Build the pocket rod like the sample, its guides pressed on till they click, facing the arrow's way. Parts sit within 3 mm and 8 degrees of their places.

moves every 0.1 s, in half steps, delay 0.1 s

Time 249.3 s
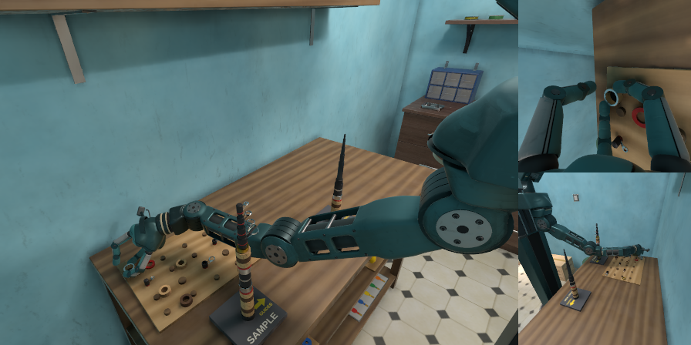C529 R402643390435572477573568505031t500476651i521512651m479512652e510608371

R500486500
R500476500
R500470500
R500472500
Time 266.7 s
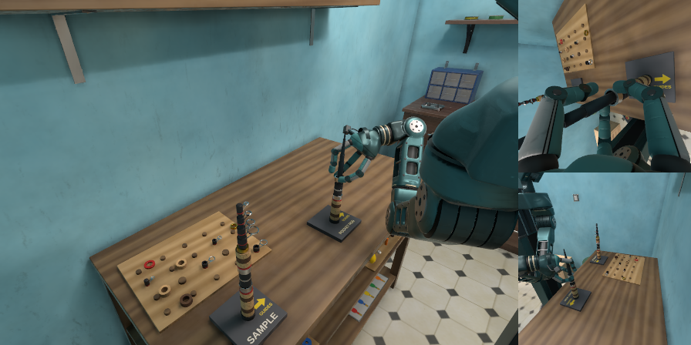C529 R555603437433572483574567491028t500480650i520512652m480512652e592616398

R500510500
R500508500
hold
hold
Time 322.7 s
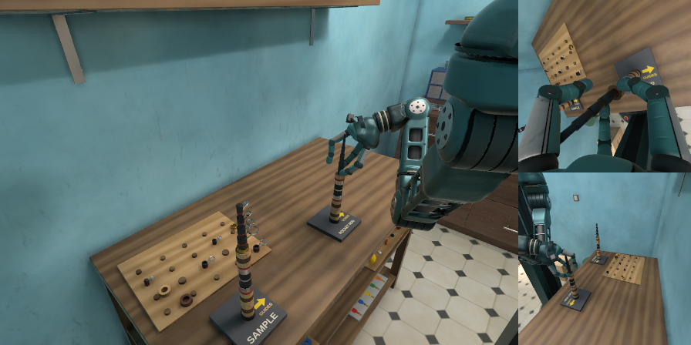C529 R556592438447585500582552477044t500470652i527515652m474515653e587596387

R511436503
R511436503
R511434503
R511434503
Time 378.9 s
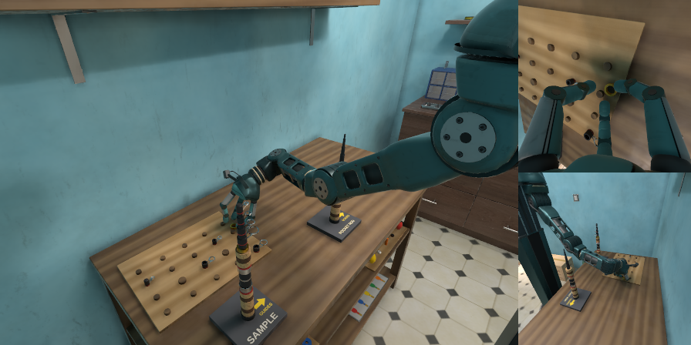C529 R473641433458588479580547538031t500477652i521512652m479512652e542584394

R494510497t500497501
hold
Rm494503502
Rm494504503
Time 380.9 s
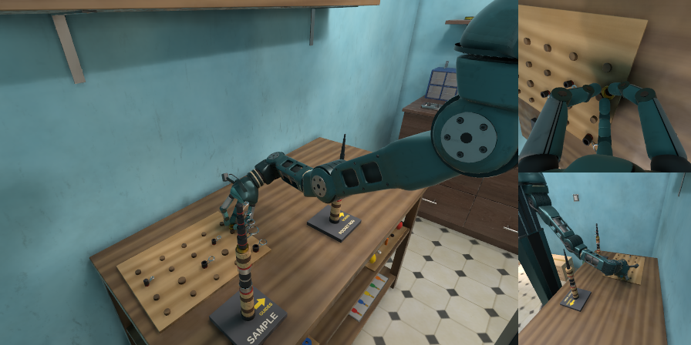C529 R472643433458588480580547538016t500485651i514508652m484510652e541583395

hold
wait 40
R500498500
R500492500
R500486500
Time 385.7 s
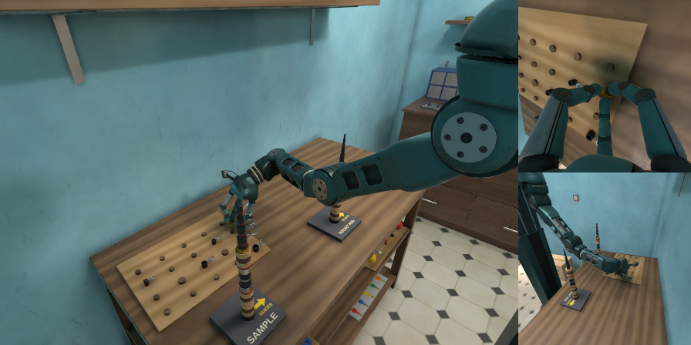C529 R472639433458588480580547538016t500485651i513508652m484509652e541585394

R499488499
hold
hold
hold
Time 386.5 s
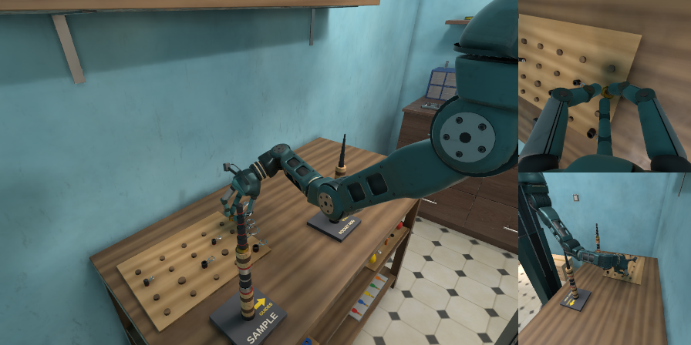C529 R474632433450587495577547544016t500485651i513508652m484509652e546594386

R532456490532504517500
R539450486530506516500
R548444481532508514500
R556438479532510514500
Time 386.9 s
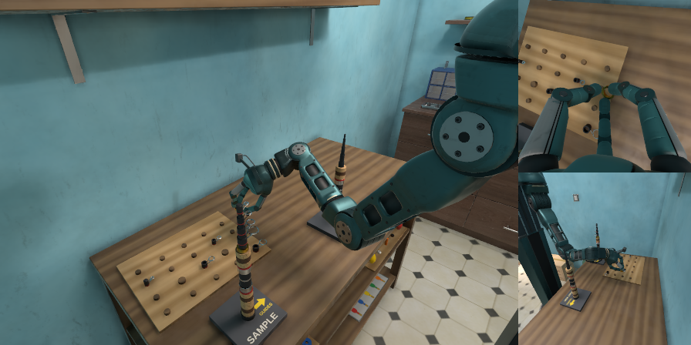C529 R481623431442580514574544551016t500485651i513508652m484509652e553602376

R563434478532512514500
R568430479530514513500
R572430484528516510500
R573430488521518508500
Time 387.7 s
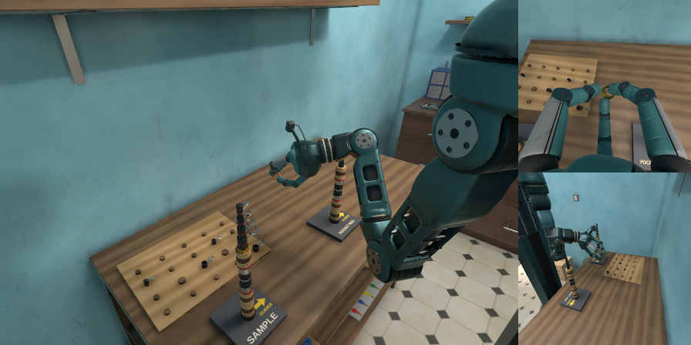C529 R514590426441565548580543541016t500485652i513508652m484509652e568610363

R577430511479520500500
R577430514479520497500
R578430518476520497500
R578434524473520497500
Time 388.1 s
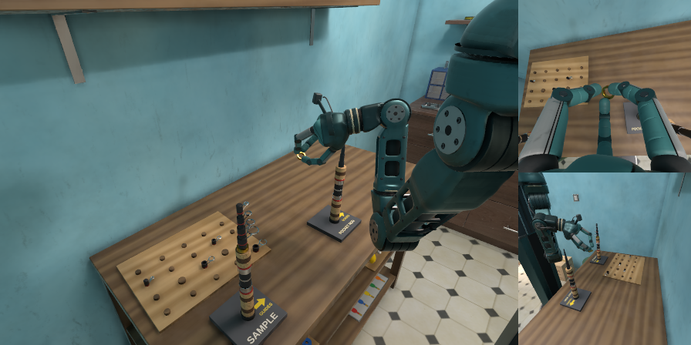C529 R529577428447571546585548524016t500485651i513508652m484509652e572605376

R571442525470520497500
R564452523468518497500
R554462521468516497500
R547468519467514500500
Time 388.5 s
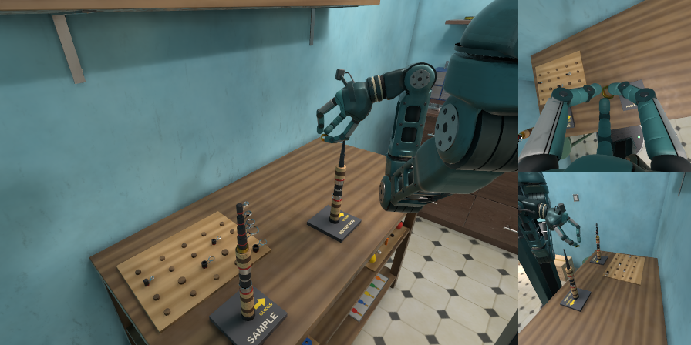C529 R544565433454582535587549501016t500485651i513508652m484509652e582592394

R543472515467512500500
R542476514470512500500
R536486513477510502500
R526496511483508502500
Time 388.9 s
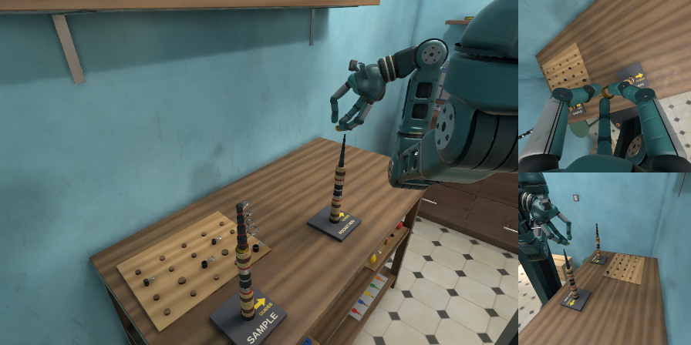C529 R553560436456588519586547482016t500485651i513508652m484509652e588581402

R517508507489506502500
R510522502493504501500
R504538502
R500548500
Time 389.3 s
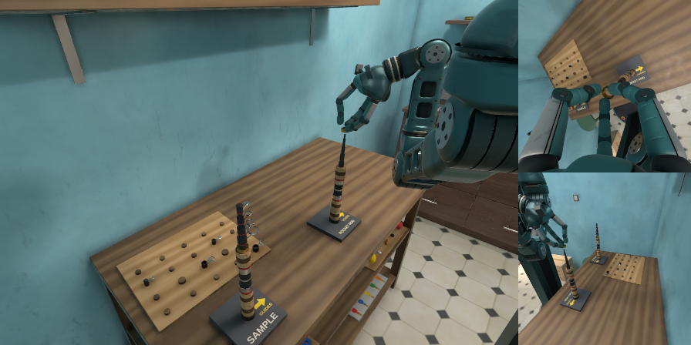C529 R557563437456589513585546475016t500485651i513508652m484509652e591581402

R500556500500500500500
R500558500
R500550500
R500534500
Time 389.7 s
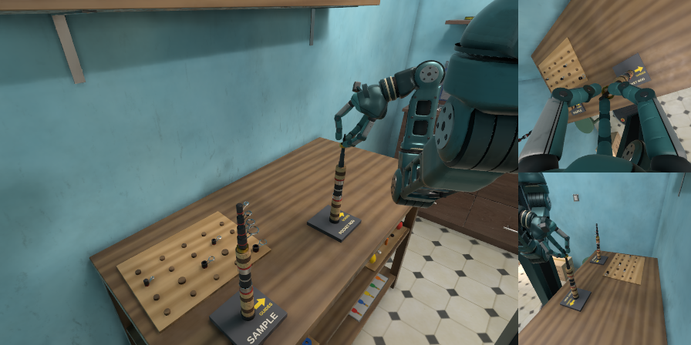C529 R557576437456589513585546474016t500485651i513508652m484509652e589590394

R500518500
hold
hold
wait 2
R499500499
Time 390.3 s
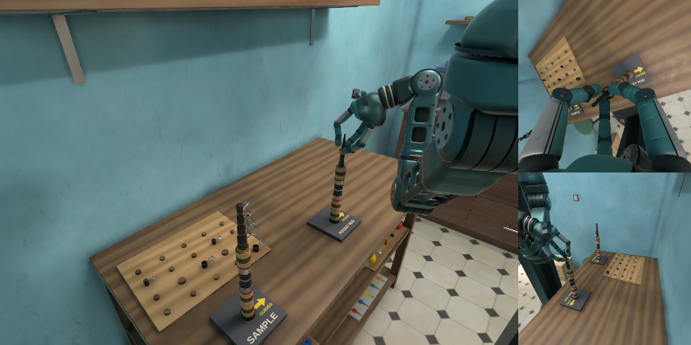C529 R557578437456589513585546475016t500485651i513508652m484509652e588592392

R499504499501498501500
R500508500
R501510499501500501500
R501510499
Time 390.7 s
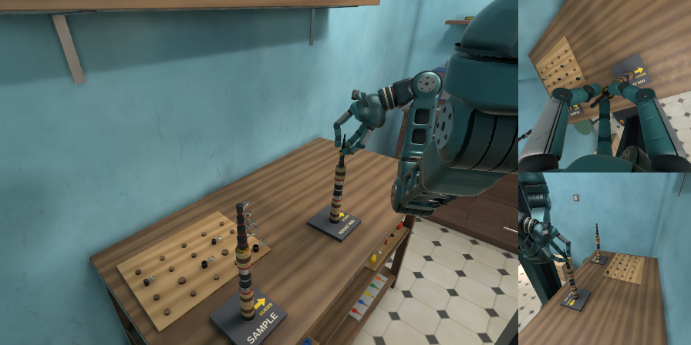C529 R557580437455588514585547476016t500485651i513508652m484509652e588593391

R500510500
R499512501499500499500
R499512501499500496500
R500510500499500496500
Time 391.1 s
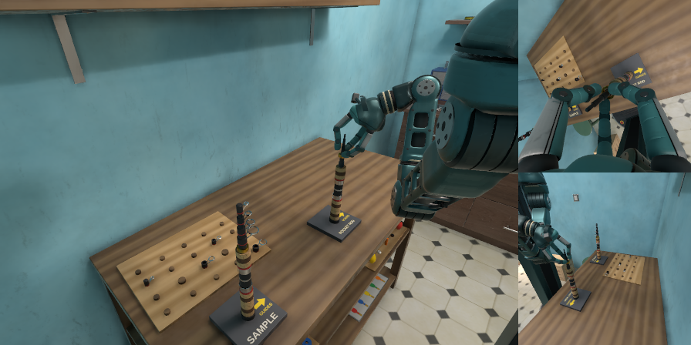C529 R557582437456589513585546475016t500485651i513508652m484509652e587594390

R499510499497500497500
R497510500497500497500
R499510501499500496500
R500512500499502496500
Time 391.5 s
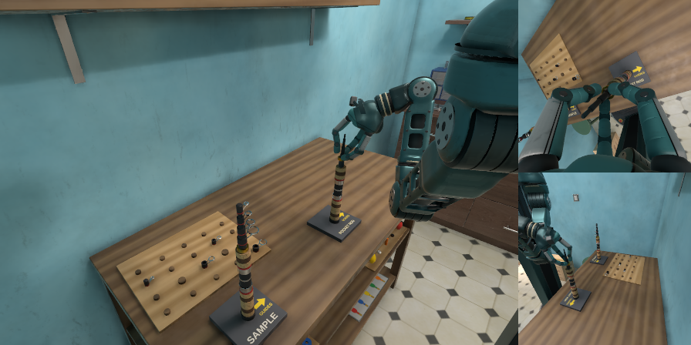C529 R557584437458590512586544475016t500485651i513508652m484509652e587595390

R499512499
R499510499497500497500
R499510501497500497500
R499510501499500496500
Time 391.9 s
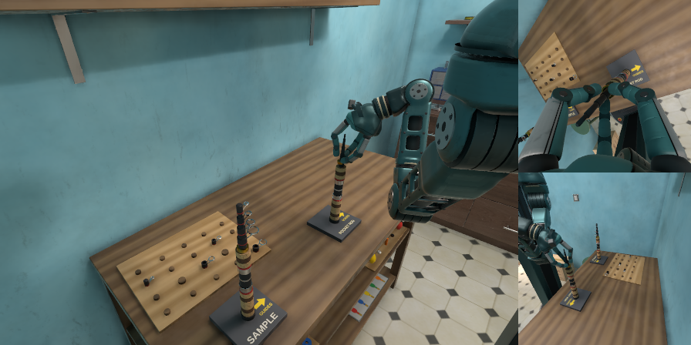C529 R557587437460591511587541473016t500485651i513508652m484509652e586595389

R497512500
R497512500499500499500
R500510500
R500508500
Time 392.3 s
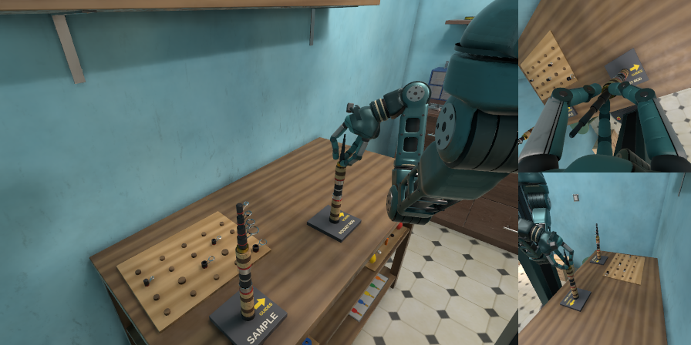C529 R557589437462592510588539473016t500485651i513508652m484509652e585596388

hold
hold
hold
hold
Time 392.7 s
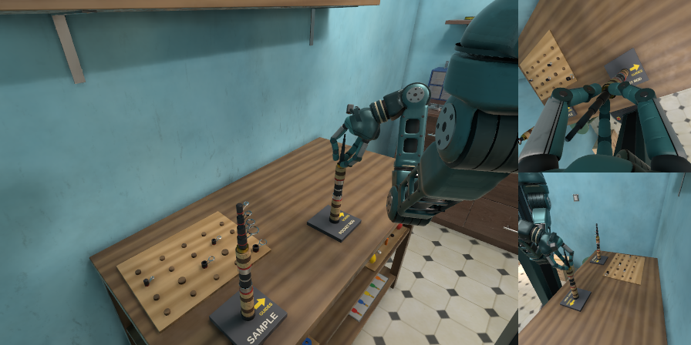C529 R557590437462592510588539473016t500485651i513508652m484509652e585596388

hold
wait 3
Rt500499500i498499499m501499499
Rt500496501i502501500m499501500
R497498500t500492501i506504500m496502500
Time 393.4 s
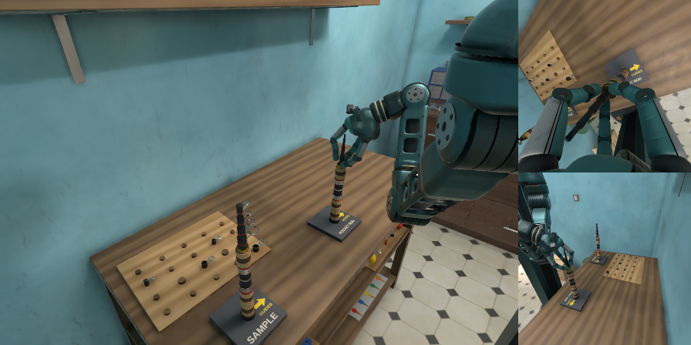C529 R557590437462592510588539473016t500485652i513508652m484509652e585596388

R500498500t500491501i508505501m495503501
R507494505
R515492511
R527492518i501501500
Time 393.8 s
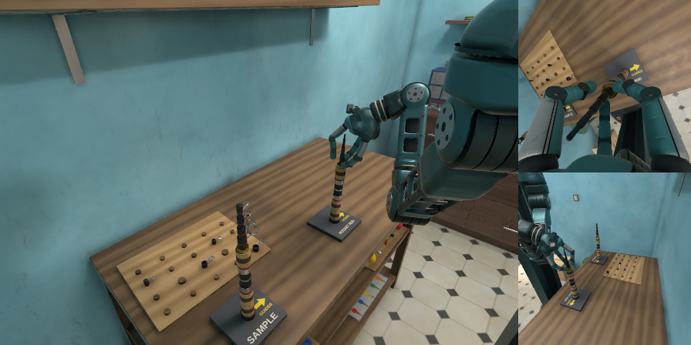C529 R557589438462592510588539473030t500476653i520512653m480512652e585596388

R534494523
R531496523
R523492522
R511482525501500499500
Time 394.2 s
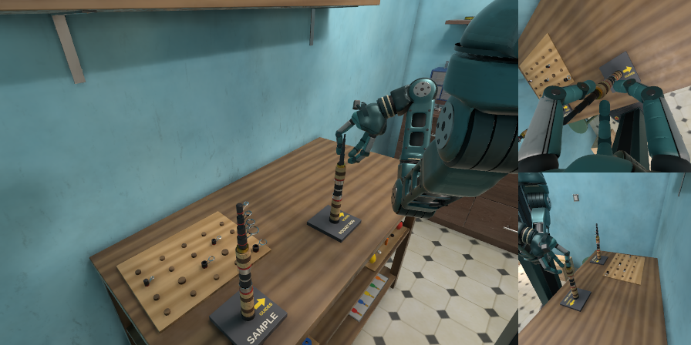C529 R564588443462592510588540473032t500475653i521512653m479512652e589592392

R501468528504498499500
R491456535508494500500
R484444542513492499500
R475434544516490499500
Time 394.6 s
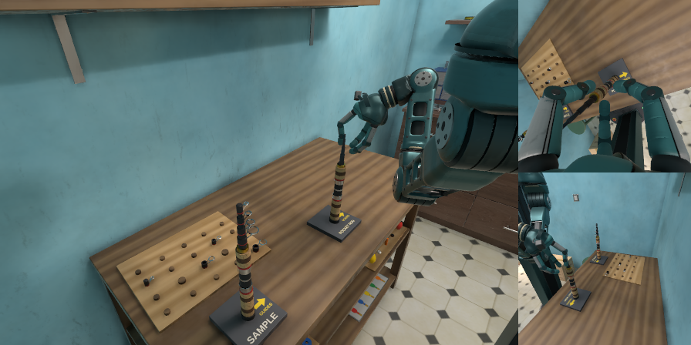C529 R564580450462591513589540477032t500475653i521512653m479512653e590584399

R467430541516490499500
R460436528514490498500
R457448512513492499500
R453462496513494499500
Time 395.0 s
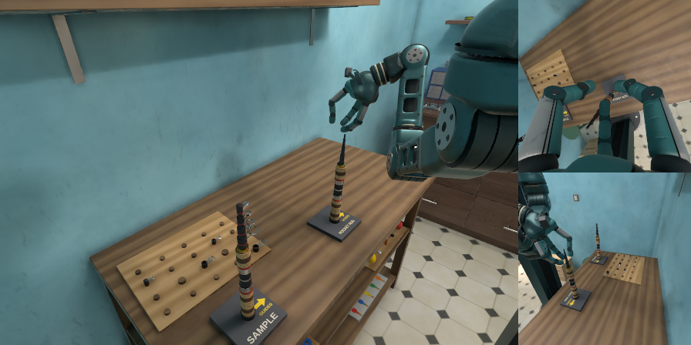C529 R557567457461590519590541487032t500475653i521512653m479512653e587576406

R453476481511494498500
R451494463511492498500
R452506452510492499500
R457514450509492498500
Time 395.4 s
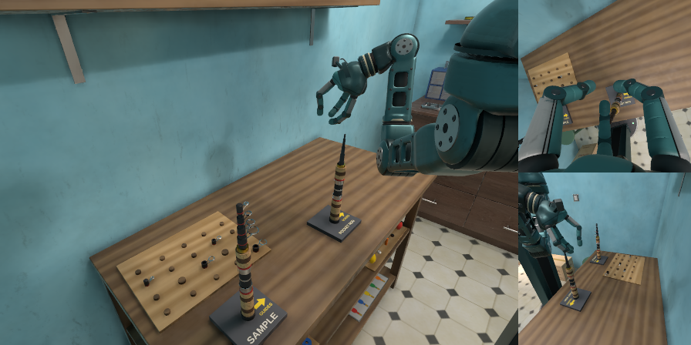C529 R547562453462589525591541496032t500475653i521512653m479512653e581576407

R464516454506494497500
R471510464504496499500
R477504475
R489502488
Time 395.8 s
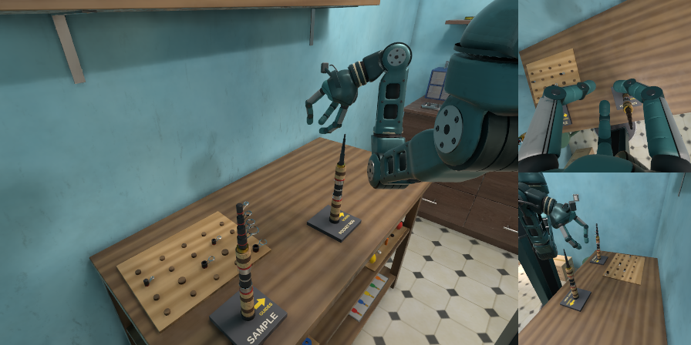C529 R539564444462588529592539502032t500475653i521512653m479512653e576582403

hold
R500500500
hold
B500500501
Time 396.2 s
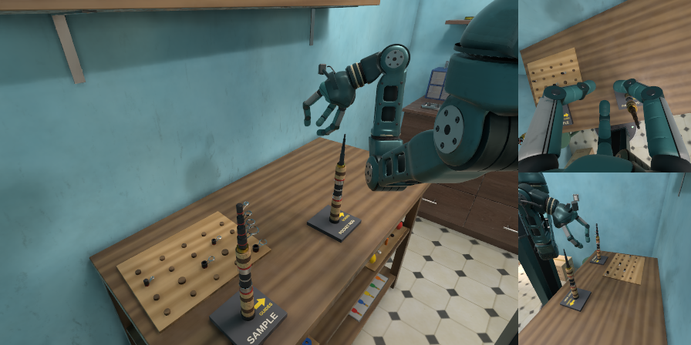C529 R538565442462588528592539502032t500475653i521512653m479512653e575583403

B500500507
B500500519
B500500533
R496500498 B500500546
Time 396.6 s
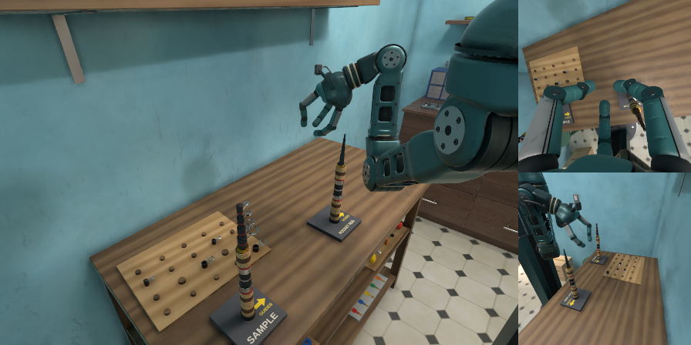C529 R534565441460588527592540505032t500475653i521512653m479512653e573583403

B500500556
B500500564
B500500570
B500500574
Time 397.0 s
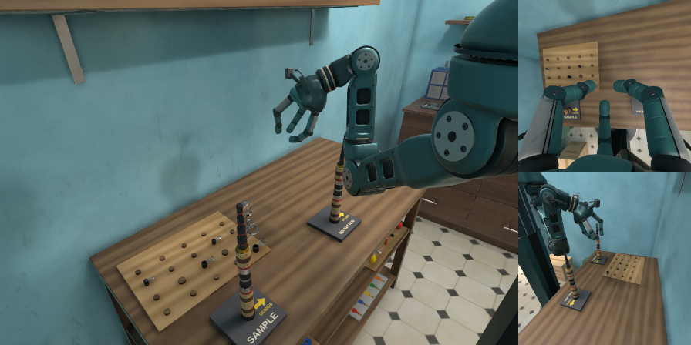C529 R513565429456588520589540521032t500475653i521512653m479512653e560583399

B500500575
R499500498 B500500574
B500500570
B500500564
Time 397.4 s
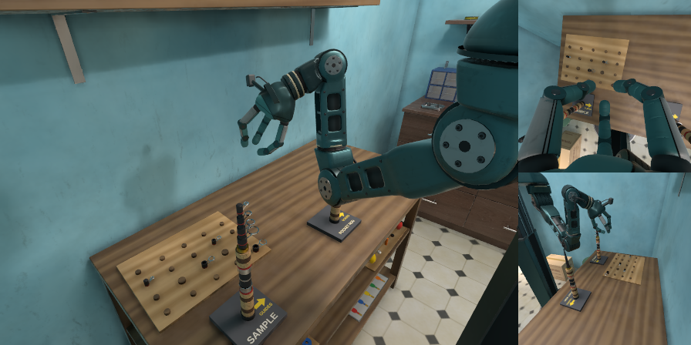C529 R490565407453588508581539543032t500475653i521512653m479512653e541583389

B500500555
B500500544
R502498502 B500500532
B500500519
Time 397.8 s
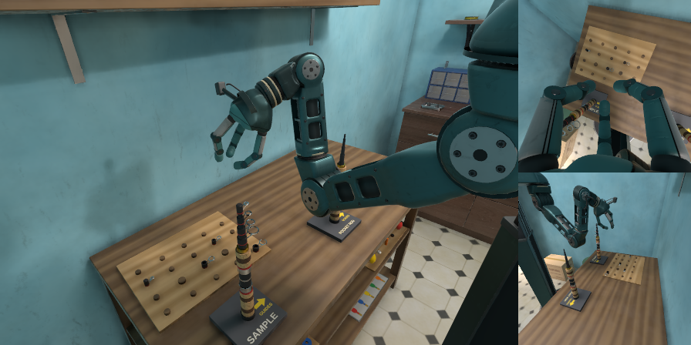C529 R480565393452588502575539553032t500475653i521512653m479512653e533583382

R501500504
hold
hold
hold
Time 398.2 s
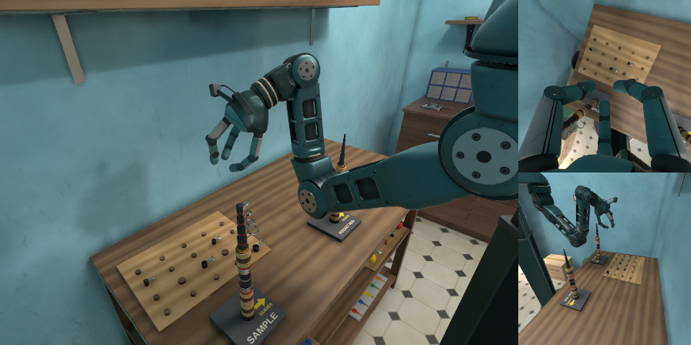C529 R478565391452588501574539555032t500475653i521512653m479512653e532583381

hold
hold
E488500
E461499
E429498
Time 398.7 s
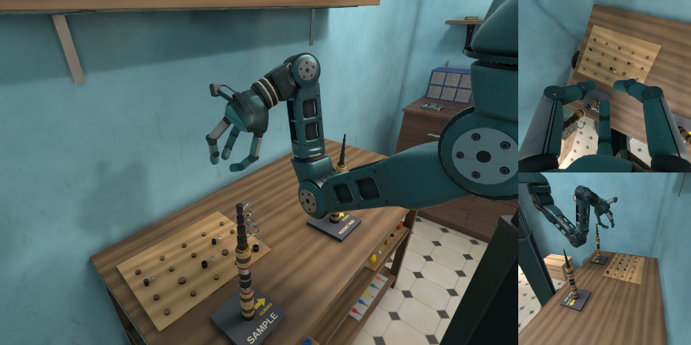C529 R478565392452588501574539555032t500475653i521512653m479512653e532583381

E404498
E396498
E409498
E440498
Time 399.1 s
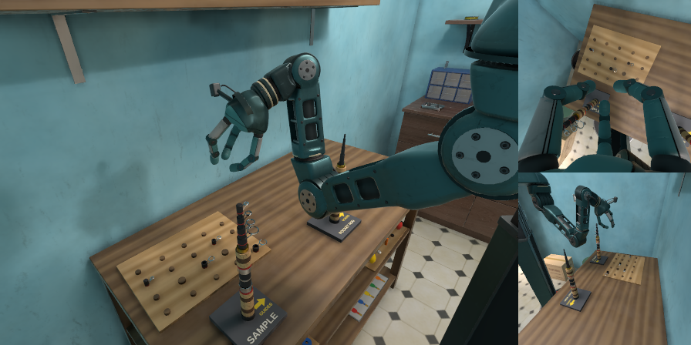C529 R478565392452588501574539555032t500475653i521512653m479512653e532583381

hold
hold
hold
hold
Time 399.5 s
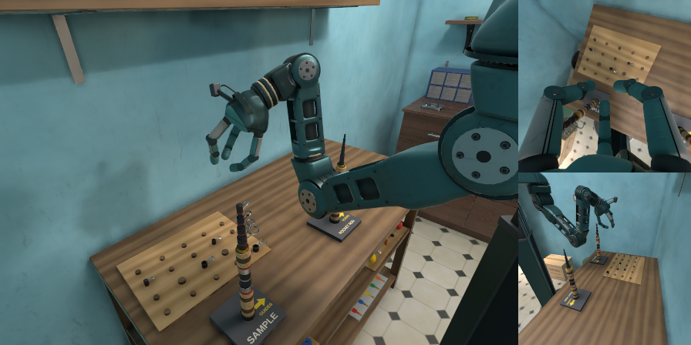C529 R478565392452588501574539555032t500475653i521512653m479512653e532583381

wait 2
R501516504t500503500i498499500m502499500
R503532510506500501500t500506498i493496497m507496497
R500542516524496507500t500502500i498499500m502499500
R495544519544492513500
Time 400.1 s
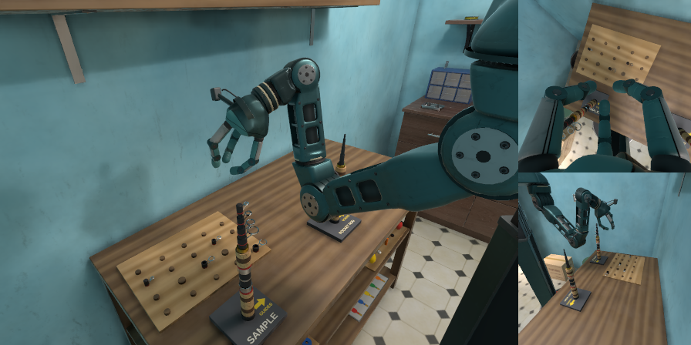C529 R479568393452588502574539555027t500478652i519511652m481511652e533585379

R494542518557490516500
R494536515561488515500
R493532516563486510500
R492532519563482508500
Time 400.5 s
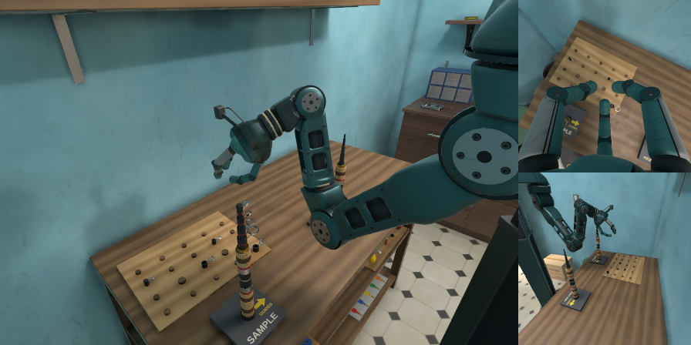C529 R477578398441573534565518574027t500478653i519511653m482511652e540599366

R489532522564480502500
R488532523564480499500
R488532520563478495500
R489532522562476491500
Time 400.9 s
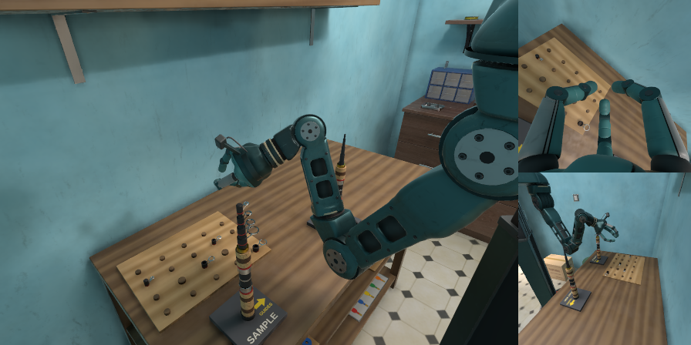C529 R475584403434551555553480583027t500478653i519511653m482511652e545606355

R489532522561474486500
R489532522560474485500
R492530522559474483500
R494530521557472482500
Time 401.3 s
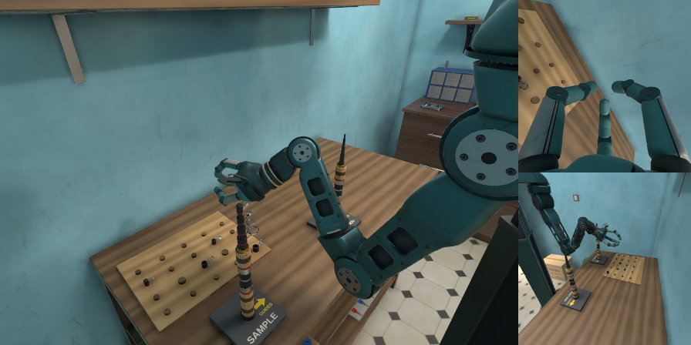C529 R472590408428534560536445575027t500478653i519511653m482511652e548608350

R495532519555470478500
R498532517553470477500
R504532515554470474500
R508532509552468473500
